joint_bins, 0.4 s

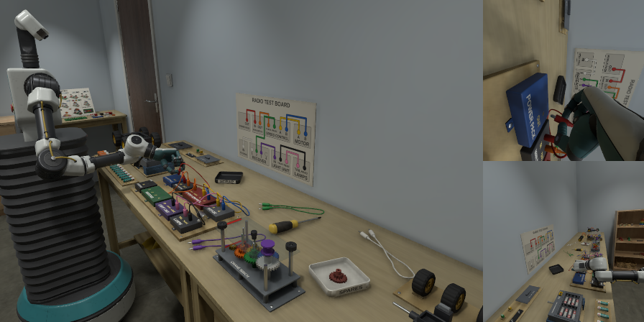R joints -13 40 107 -14 -45 0, 443 -498 69, 27 -74 -61, 95 30 7, 0, tips 18 35 106, 19 56 108, 7 45 62, -10 43 56, -22 42 51. Torso joints 341. Base. Camera -67 -1724 533, 53 79 -31, 82 -56 -3

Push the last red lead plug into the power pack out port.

129 120 119 115 137 129 0 128 128 128 128 128 128 128 128 128 128 128 128 128 128 128 128 128 128 128
